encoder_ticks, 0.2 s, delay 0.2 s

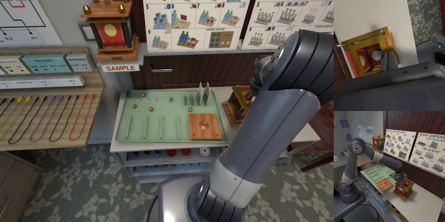R joints 31 31 83 -20 56 67, 452 -315 176, 1 -34 -94, -100 -3 0, 2. Torso joints 492. Base. Camera 16 148 691, 62 -3 -78, -6 -100 0
2406,2403,2997,1816,2681,2812,2,492,0,0,2048

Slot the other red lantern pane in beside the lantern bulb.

2407,2404,2998,1816,2680,2812,14,492,0,0,2048
